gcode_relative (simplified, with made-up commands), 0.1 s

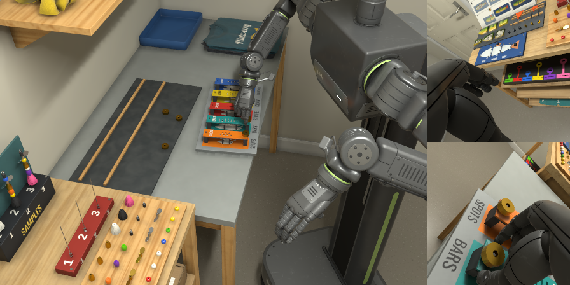R 240 -321 883, -1 -1 -100, 53 85 -2, 22, tips 13 16 104, 13 64 106, 5 36 62, -8 33 55, -18 33 50. L 380 389 1194, 0 0 -100, -99 -17 0, 81, tips 13 10 103, 18 -89 104, 3 -90 105, -11 -90 102, -24 -88 86. Base. Camera 698 927 1963, -19 -72 -67, -96 27 -2

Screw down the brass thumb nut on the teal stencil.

T1 G91 G1 X-0.3 Y0.7 Z0.3 A0.1 B-0.1 C11.1 S17.3
T1 M100 (thumb) -0.1 2.5 0.0
T1 M100 (index) 0.0 -2.9 -0.5
T2 G91 G1 X-0.4 Y-0.2 Z0.2
